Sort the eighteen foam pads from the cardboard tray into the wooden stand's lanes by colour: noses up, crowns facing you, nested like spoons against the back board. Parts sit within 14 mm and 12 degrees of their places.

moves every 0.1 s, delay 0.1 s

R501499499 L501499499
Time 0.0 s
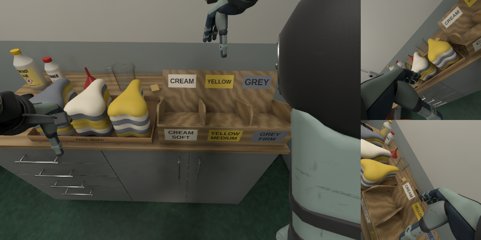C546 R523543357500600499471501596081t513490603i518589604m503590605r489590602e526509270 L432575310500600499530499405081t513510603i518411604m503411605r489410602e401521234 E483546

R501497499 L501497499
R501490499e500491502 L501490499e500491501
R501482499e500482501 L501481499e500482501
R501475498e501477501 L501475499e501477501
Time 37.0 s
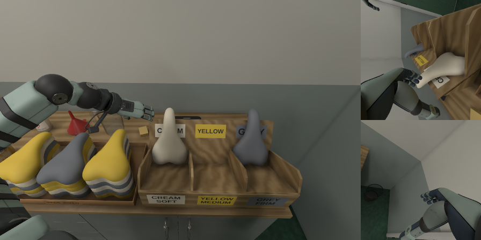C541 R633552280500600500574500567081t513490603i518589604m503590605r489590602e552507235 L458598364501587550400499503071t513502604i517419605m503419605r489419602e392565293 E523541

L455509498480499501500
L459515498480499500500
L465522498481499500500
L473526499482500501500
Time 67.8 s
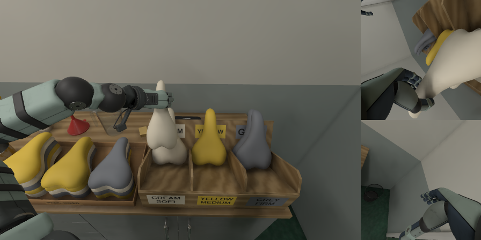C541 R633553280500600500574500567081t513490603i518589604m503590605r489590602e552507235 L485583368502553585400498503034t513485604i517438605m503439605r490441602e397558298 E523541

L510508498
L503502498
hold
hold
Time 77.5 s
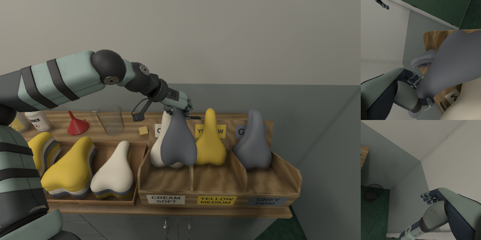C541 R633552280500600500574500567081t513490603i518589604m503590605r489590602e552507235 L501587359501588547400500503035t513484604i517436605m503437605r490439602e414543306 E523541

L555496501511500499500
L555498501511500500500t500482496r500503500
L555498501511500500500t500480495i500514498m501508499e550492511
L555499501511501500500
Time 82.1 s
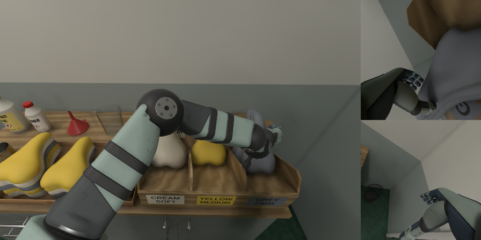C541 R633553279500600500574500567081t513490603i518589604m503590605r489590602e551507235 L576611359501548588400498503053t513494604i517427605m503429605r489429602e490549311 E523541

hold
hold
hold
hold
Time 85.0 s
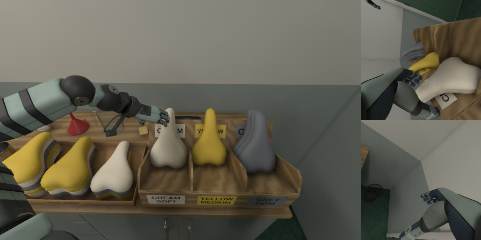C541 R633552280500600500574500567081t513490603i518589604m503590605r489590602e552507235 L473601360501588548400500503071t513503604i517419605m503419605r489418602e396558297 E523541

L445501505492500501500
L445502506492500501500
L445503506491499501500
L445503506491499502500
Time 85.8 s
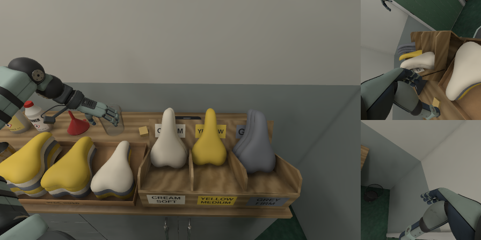C541 R633552280500600500574500567081t513490603i518589604m503590605r489590602e552507235 L424605365502598522400501503071t513502604i517419605m503419605r489418602e398555297 E523541

L447512507493499502500e534480527
L451518506493500502500e526501528
L457523503494500501500e513518521
L470525500496500501500e501523512
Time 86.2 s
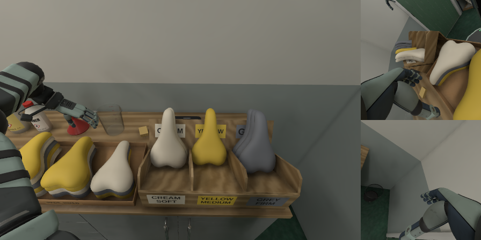C541 R633552280500600500574500567081t513490603i518589604m503590605r489590602e552507235 L403611367501599512400500502071t513502604i517419605m503419605r489418602e407551305 E523541

L483522498498500501500e496518504
L494512498e497509500
Le499503500
hold
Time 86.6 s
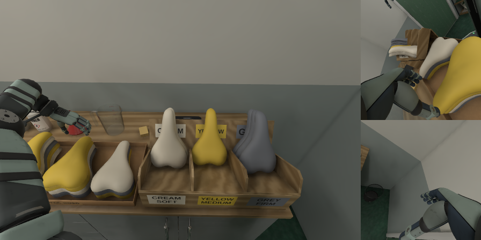C541 R633552279500600500574500567081t513490603i518589604m503590605r489590602e553507234 L395620367500600508400500502071t513503604i517419605m503419605r489418602e407558308 E523541

hold
hold
hold
L501500498
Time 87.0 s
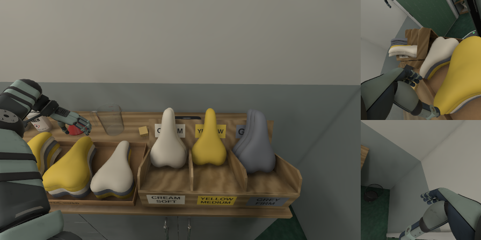C541 R633552280500600500574500567081t513490603i518589604m503590605r489590602e552507235 L395620368500600508400499502071t513503604i517419605m503419605r489418602e406558308 E523541

hold
hold
hold
B498503500
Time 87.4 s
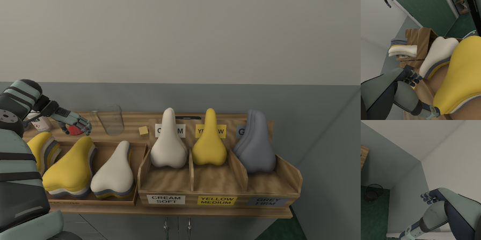C541 R633552280500600500574500567081t513490603i518589604m503590605r489590602e552507235 L395620368500600508400500502071t513503604i517419605m503419605r489418602e407558308 E523541

B494512500
B487524500
L496500497500500499500 B481536500
B476545500
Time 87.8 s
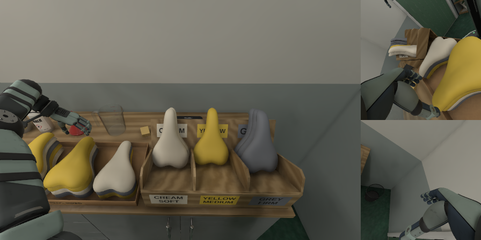C541 R632553279499600500574501568081t513490603i518589604m503590605r489590602e549507234 L394619367499600508400499502071t513502604i517419605m503419605r489418602e403558308 E523541

L494502498 B473550500
B473551500
B474549500
B477543500
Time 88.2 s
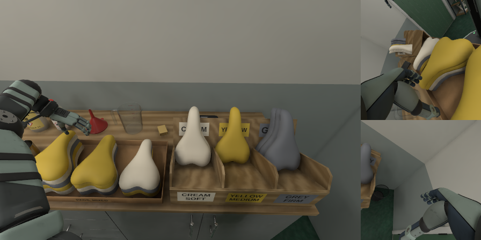C541 R633551279500600500574500567081t513490603i518589604m503590605r489590602e551507235 L395621368501600508400500502071t513503604i517419605m503419605r489418602e405559308 E523541

B482534500
B488522500
B494510500
hold
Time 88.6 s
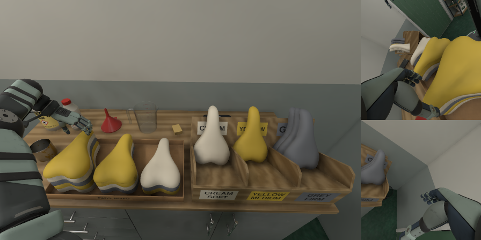C541 R634552280500600500574500567081t513490603i518589604m503590605r489590602e555507235 L396620368500600508400500502071t513503604i517419605m503419605r489418602e409558308 E523541

hold
hold
hold
hold
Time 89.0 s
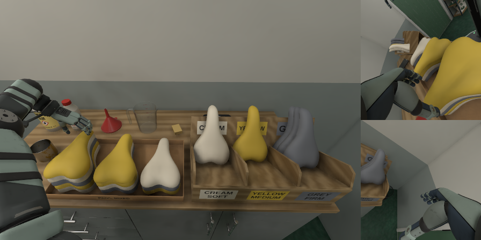C541 R633553280499600500574501567081t513490603i518589604m503590605r489590602e551507235 L395620368500600508400499502071t513502604i517419605m503419605r489418602e405558308 E523541

hold
hold
hold
hold
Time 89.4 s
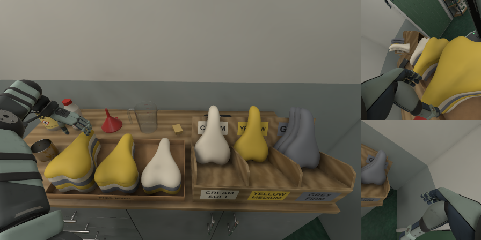C541 R633552280500600500574500568081t513490603i518589604m503590605r489590602e553507235 L395620367500600508400500502071t513503604i517419605m503419605r489418602e407558308 E523541

L502505498
R499499498 L500512498e495505497
L500519498500500499500e494509497
L502520498t500496500i500503500m500502500r501502500e495510499
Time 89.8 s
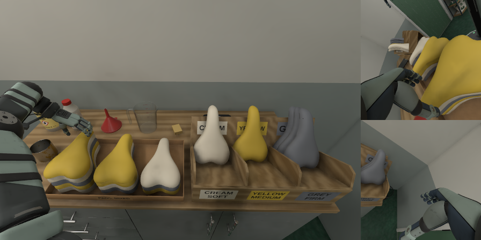C541 R633552280500600500574500567081t513490603i518589604m503590605r489590602e552507235 L395623367500600508400500502071t513503604i517419605m503419605r489418602e405559307 E523541

L502517498501500499500t500495501m500501500r501503500e497510500
L503511498t500488501i500506501m500503500e498508501
Lt500499500i500501500r500502500
hold
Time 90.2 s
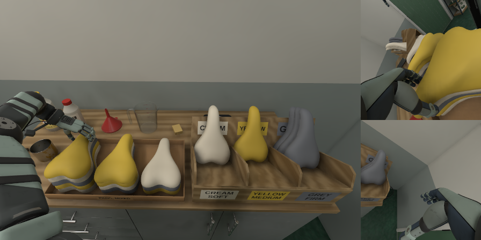C541 R633552279500600500574500567081t513490603i518589604m503590605r489590602e552507235 L396631367501600508400501502060t513495605i517423606m503421605r490421602e404563307 E523541

hold
L500499498
hold
Lt500498500i500503500m500502500r500502500
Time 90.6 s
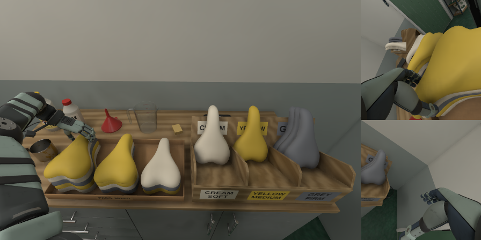C541 R633552279500600500574500567081t513490603i518589604m503590605r489590602e552507235 L396631367501600509400501502064t513498604i517422605m503422605r490422602e404563307 E523541

Lt500494500i500506500m500505500r500506500
Li500506500m500505500
Lt500494500i500506500m500505500r500505500
Lt500495500i500506500m500505500r500505500
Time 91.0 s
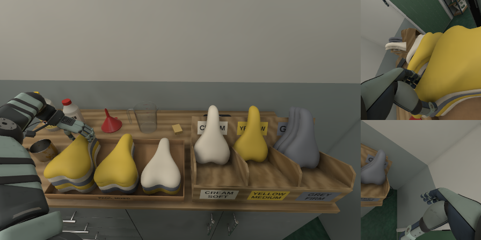C541 R633552280500600500574500567081t513490603i518589604m503590605r489590602e552507235 L396631367501600509400501502053t513493604i517428605m503427605r490427602e404563307 E523541

Lt499500500i500501500m500505500r500505500
Lm500505500r500505500
Lm500505500r500505500
Lt500494500i500503500m500501500
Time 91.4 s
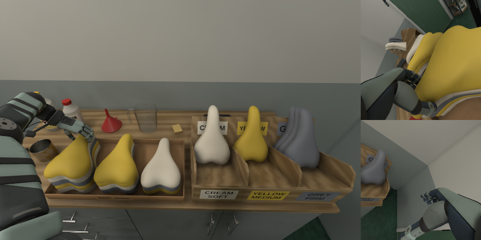C541 R633552280500600500574500567081t513490603i518589604m503590605r489590602e552507235 L396631367501600509400501502051t513494604i517429605m503432605r490433602e404563307 E523541

Lt501485499i500508500m500502499
Lt501477497i500512499m500504499
Lt501477497i500512499m500505499r500503500
L501497498t502477497i500514499m500507499
L501491498t502478496i500514498
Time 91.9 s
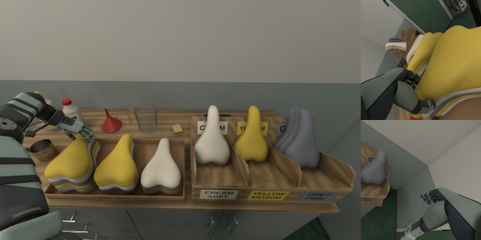C541 R633552280500600500574500567081t513490603i518589604m503590605r489590602e552507235 L396631367501600509400501502046t512490604i517431605m503432605r490434602e404563307 E523541

L502482498r500504499
L504470498m500507499
L510460498501500500500
L525459498503500500500
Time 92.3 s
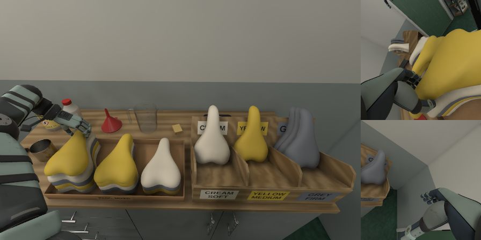C541 R633552279500600500574500567081t513490603i518589604m503590605r489590602e552507234 L397622367502600509400501502043t513489604i517433605m503434605r490436602e405559306 E523541

L540465497505500500500
L549471497506500500500
L552475497507500500500
L553478498507500500500t500481497r500503500
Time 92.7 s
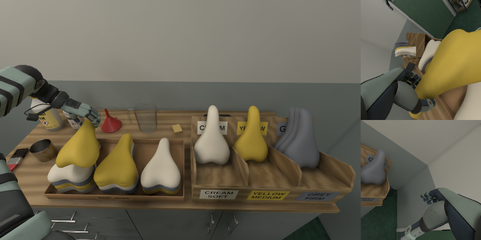C541 R633552279500600500574500567081t513490603i518589604m503590605r489590602e552507235 L416607368501598518400501502040t514487604i517433605m503435605r490437601e401547296 E523541

L554480498507500500500
L555482498507500499500t500479496i500515498m500508499r500503500
L556483498508500499500e495507499
L556484497508500499500e498510505
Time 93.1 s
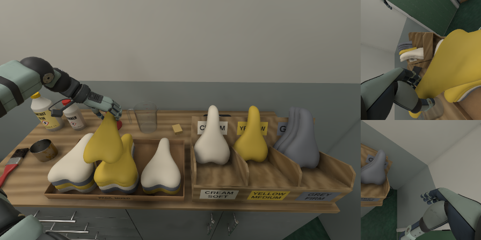C541 R633552280500600500574500567081t513490603i518589604m503590605r489590602e552507235 L440599368501596529400500502038t513486604i517435605m503436605r490438602e397548293 E523541

L555486497507500500500r500503500e503509510
L555486497507500500500e507505513
L556487498508501499500e511497513
L556487498508501499500r500503500e516489512
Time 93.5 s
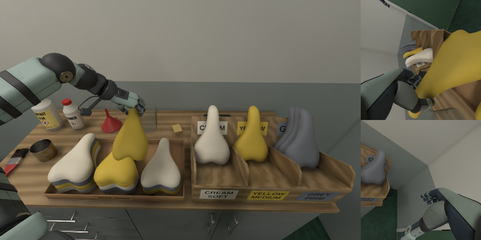C541 R633552280500600500574500567081t513490603i518589604m503590605r489590602e552507235 L460594368501593538400500502036t513485604i517436605m503438605r490439602e399551296 E523541

L557488497508501499500
L557489497508500499500
L557489497509500499500r500504499
L557490497509501500500
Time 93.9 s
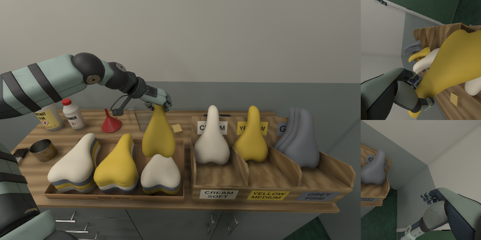C541 R633552280500600500574500567081t513490603i518589604m503590605r489590602e552507235 L487589368501587550400500503034t513484604i518437605m503438605r490440602e410542302 E523541

L557491497508501500500
L556492497508500500500
L556492498509500499500e542487514
L557493497509501499500t500479495i500514497m501507498e544490513
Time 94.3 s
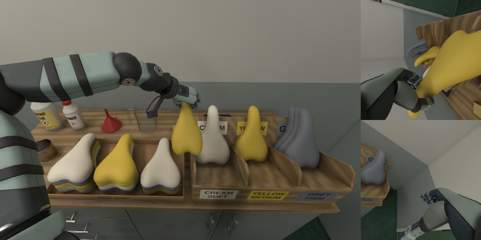C541 R633552280500600500574500567081t513490603i518589604m503590605r489590602e551507235 L511586368501580560400499503032t513483604i517438605m503439605r489441602e426534308 E523541

L556494497509501499500e548491511
L556495497509500500500e550492508
L556495497509500500500
L556496497509501500500
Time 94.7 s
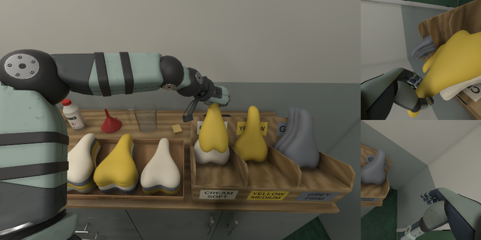C541 R633552279500600500574500567081t513490603i518589604m503590605r489590602e551507235 L535584368501571570400499503030t512482604i518439605m504440605r490441602e447531311 E523541

L556497497510501499500
L556499497510500499500
L555500497510500500500
L554502497510500500500e555515493
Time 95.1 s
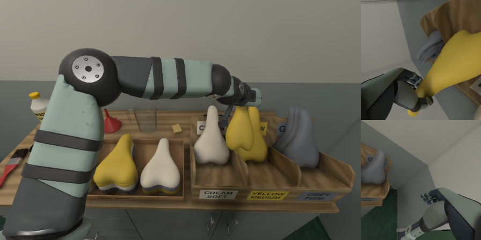C541 R633552279500600500574500567081t513490603i518589604m503590605r489590602e551507235 L557583368502562578400499504029t512482604i518440605m504441605r490442601e465531310 E523541

L551503498510500500500e551520492
L540503498508500500500
L527502498506501499500
L512500498
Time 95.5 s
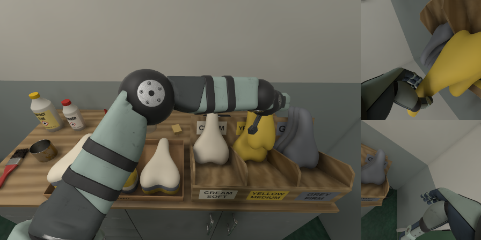C541 R633553279500600500574500567081t513490603i518589604m503590605r489590602e550507235 L577584368502552585400498503028t512481604i518440605m504441604r490442601e486537306 E523541

L501499499
L497498500t502482495m500505499r500503500
hold
hold
